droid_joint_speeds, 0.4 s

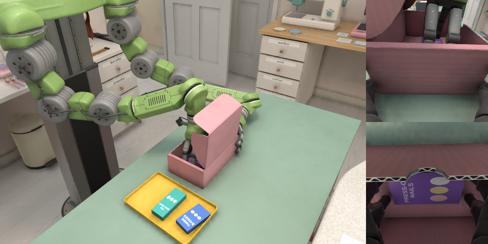R joints -31 14 61 35 44 -131 -14, 554 65 821, 12 0 -99, -1 100 0, 117, tips 19 -67 147, 18 66 147, -18 66 147, -18 -66 147. L joints 24 26 31 25 134 -146 46, 568 163 837, 0 -98 -17, -100 0 1, 126, tips 18 80 140, 18 -78 141, -18 -77 143, -18 80 142. Torso joints 588. Base. Camera 1004 -590 1517, -52 64 -57, 79 61 -3

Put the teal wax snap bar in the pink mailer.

[-0.01, -0.02, 0.16, -0.02, 0.05, -0.13, 0.08, 0.07, 0.000, 0.000, 0.000, 0.000, 0.000, 0.000, 0.000, 0.000, 0.000, 0.000, 0.000, 0.000, 0.00, 0.00, 0.00, 0.00, 0.00, 0.00, 0.00, 0.00, 0.000, 0.000, 0.000, 0.000, 0.000, 0.000, 0.000, 0.000, 0.000, 0.000, 0.000, 0.000, 0.000, 0.000, 0.000, 0.000]
